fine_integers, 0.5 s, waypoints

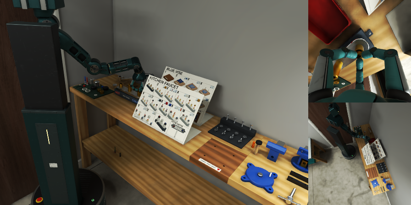R 256 -511 96, 0 0 -100, -91 42 0, 13, tips 0 -16 136, 13 7 137, -12 7 137. Base. Camera -1285 -526 791, 89 -6 -45, -4 -100 5
25587,-51078,9649,16904,-26473,3,1297,0,-1590,13600,1254,724,13653,-1211,699,13657,0,0,0

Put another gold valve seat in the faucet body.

25557,-51056,8814,16900,-26467,29,0,0,-1253,13386,556,325,13151,-511,299,13156,0,0,4
